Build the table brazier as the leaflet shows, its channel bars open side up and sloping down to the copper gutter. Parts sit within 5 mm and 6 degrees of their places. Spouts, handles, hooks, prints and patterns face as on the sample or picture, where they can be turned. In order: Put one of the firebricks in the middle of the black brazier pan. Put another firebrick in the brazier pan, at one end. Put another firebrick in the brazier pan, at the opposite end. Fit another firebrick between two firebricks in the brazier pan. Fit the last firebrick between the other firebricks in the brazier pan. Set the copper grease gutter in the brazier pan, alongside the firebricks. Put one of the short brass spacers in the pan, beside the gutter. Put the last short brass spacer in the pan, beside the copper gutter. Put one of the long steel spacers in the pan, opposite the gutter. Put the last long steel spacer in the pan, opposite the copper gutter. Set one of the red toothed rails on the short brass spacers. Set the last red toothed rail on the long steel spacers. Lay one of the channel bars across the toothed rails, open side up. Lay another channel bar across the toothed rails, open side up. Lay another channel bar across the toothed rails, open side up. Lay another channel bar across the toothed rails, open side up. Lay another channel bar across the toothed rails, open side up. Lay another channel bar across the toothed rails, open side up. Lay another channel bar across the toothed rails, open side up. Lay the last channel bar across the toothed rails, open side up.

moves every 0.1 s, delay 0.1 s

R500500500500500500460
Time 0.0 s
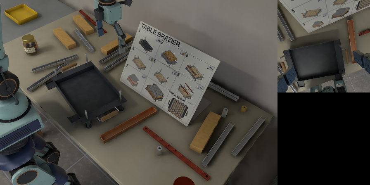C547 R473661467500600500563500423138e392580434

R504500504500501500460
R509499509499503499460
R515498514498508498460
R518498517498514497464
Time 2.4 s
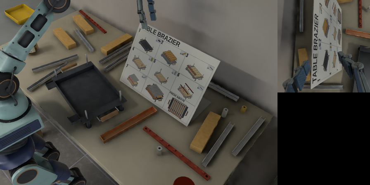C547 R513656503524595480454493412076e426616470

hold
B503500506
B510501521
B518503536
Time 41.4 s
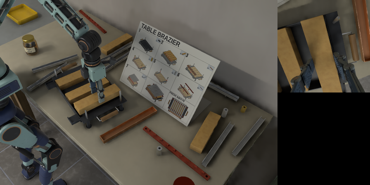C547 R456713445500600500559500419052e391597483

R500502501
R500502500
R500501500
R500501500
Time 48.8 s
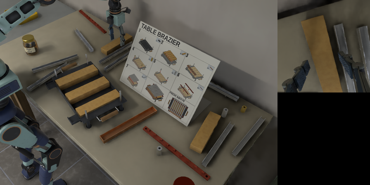C547 R470730572500600500573500431078e394641530

hold
hold
hold
hold
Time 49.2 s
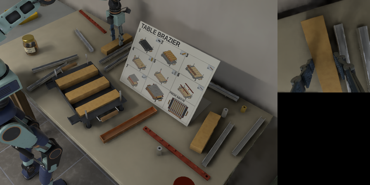C547 R470730572500600500573500431053e394641530

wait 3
R500493500
R500484497
R500473486
R499468473501501499500
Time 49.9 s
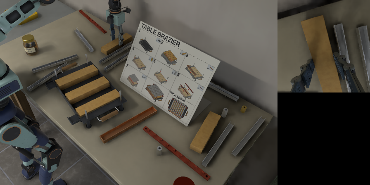C547 R470729572500600500573500431053e394639530

R498467461500502500500e487462490
R497471455499502501500
R498477452500502500500
R498480450500503500500
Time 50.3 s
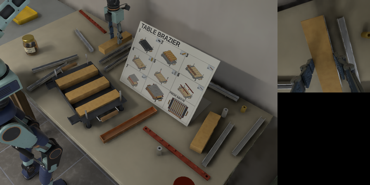C547 R469717556500600500571500430053e389624526

R496479449499503500500
R494480451499503500500
R491480452
R488480453500503501500
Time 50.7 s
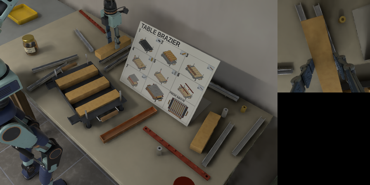C547 R468710537501600501569500427053e385610517

R484480453e485476482
R481480455499503500500
R477480457499503500500
R473480457500503501500
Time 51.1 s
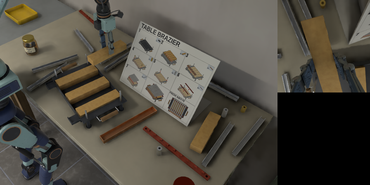C547 R461702515501600501565500424053e378599509

R471481459500503501500
R469482461
R468487463499502501500
R467493462499503501500
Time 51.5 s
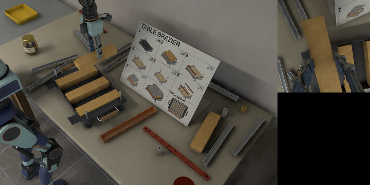C547 R448695497500600501562500422053e368588498

R470504465500503501500
R475514472500502500500
R483525480e503501500
R489531487499501501500
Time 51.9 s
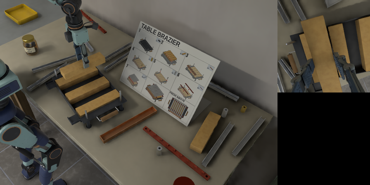C547 R435698482501600501559500420053e360582488

R495527494
R498517498
R499506499500500500500
hold
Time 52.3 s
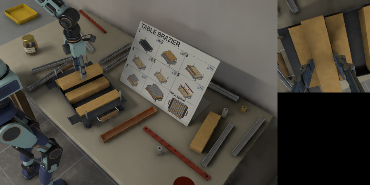C547 R432710479500600500559500419053e365585492

R500496500
hold
hold
hold
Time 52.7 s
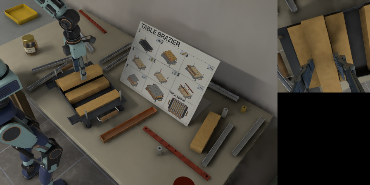C547 R432711478500600500559500419053e365585492

R500498500
R500500500
R500502500
R500503500
R500502500
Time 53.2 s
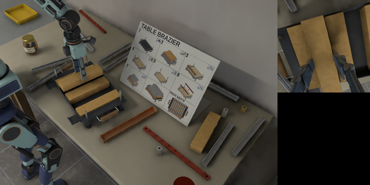C547 R432712478500600500559500419053e366585492

R500502500
R500502500
R500502499
R500502499
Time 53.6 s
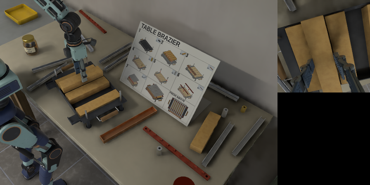C547 R432714479500600500559500419053e368586493

R499502500
R499502501
R499503500
R500503500
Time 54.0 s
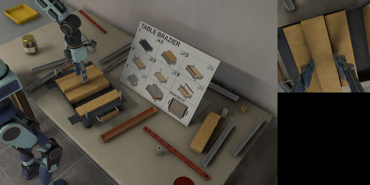C547 R432717479500600500559500419053e369587494

R500502499
R500501500
R499502500
R499501500
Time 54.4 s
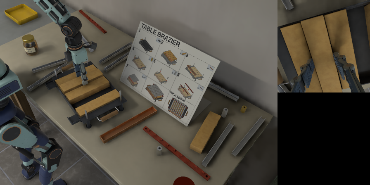C547 R432719478500600500559500419053e371588494

hold
R500498500
hold
hold
R500501500500500500510
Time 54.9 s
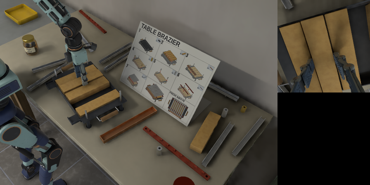C547 R432720478500600500559500419053e371588494

R500501500500500500507
hold
hold
hold
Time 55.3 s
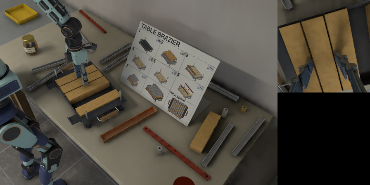C547 R432720478500600500559500419060e372588495

hold
R500493500
R503487502500499500517
R512484507500498500500
R523487512500497500500
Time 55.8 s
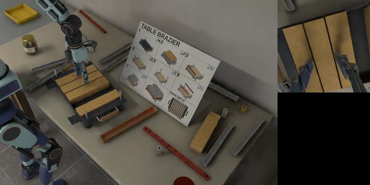C547 R433716479500600500559500420064e370587494

R534491519500494500500
R538496524500490500500
R534499533500488500500e519518517
R525500540500488500500e512516518
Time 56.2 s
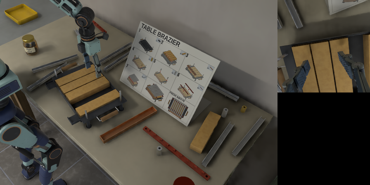C547 R448713488500600500568500427077e375591498

R514500546500488499500e504510517
R505500548501489499500e498506515
R499500545501490499500e495504514
R495500540501491500500
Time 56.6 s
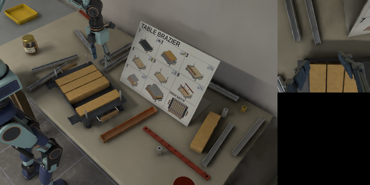C547 R453713508500600500580500440077e379597505

R495500530500494500500
R497500519
R498500509501499500500
R499500502
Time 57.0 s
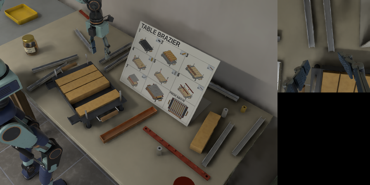C547 R452713519500600499584500446077e377598510

hold
hold
hold
B500499500
B500497500
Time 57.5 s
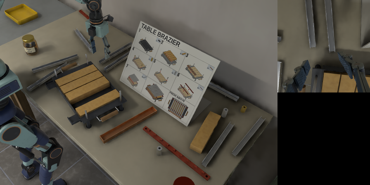C547 R452713520500600500584500446077e377598510

B500495500
B500493500
B500491500
B500488500
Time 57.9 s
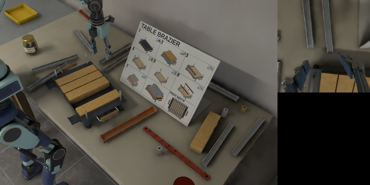C547 R453713518500600500584500446077e378598508

B500486500
B500484500
B500483500
B500480500
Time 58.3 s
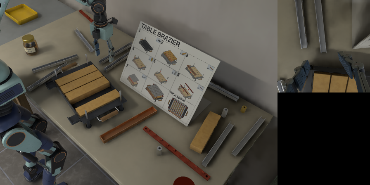C547 R458713514500600500584500446077e382598504

B500478500
B500477500
B499475500
B499473500
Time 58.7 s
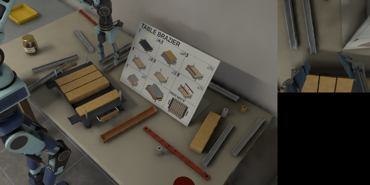C547 R465713507500600500584500446077e389598498

B500472500
B500471500
B500469500
B500467500
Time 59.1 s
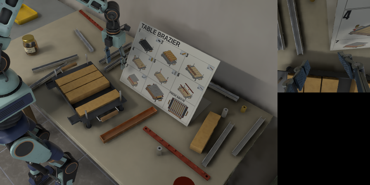C547 R473713500500600500584500446077e398598490

B500465500
B500465500
B500465500
B499464500
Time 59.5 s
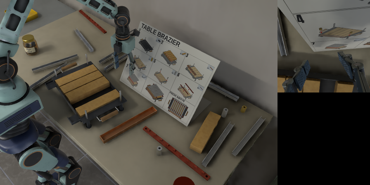C547 R484713489500600500584500446077e409598479

B499462499
B500461499
B500460500
B500461500
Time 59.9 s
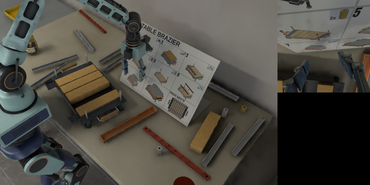C547 R497713476500600500584500446077e421598468

B500460500
B500460500
B499460500
B499460500
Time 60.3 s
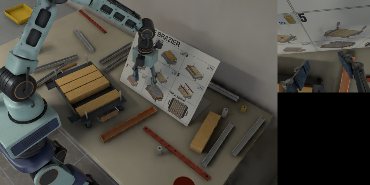C547 R510713464500600500584500446077e433598456

B500459500
B500460500
B500461500
B500460500
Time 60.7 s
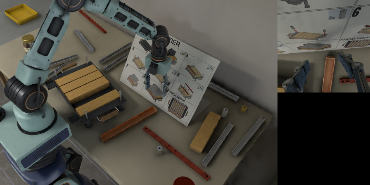C547 R523713452500600500584500446077e446598444

B500461500
B499462500
B499462500
B500464500
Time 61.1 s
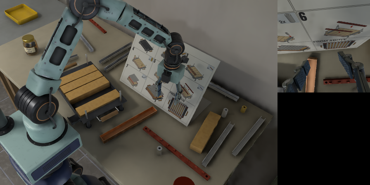C547 R535713440500600500584500446077e458598432

B500464500
B500465500
B500466500
B500468500
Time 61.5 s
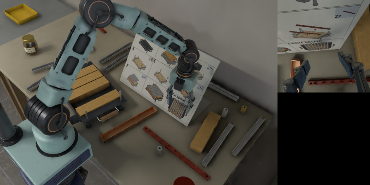C547 R546713429500600500584500446077e470598421

B500469500
B500470500
B499472500
B499474500
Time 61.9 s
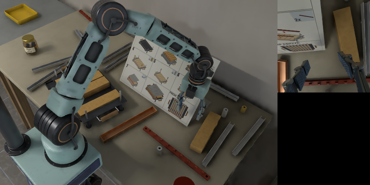C547 R556713420500600500584500446077e480598412

B500476499
B500477499
B500479500
B500480501
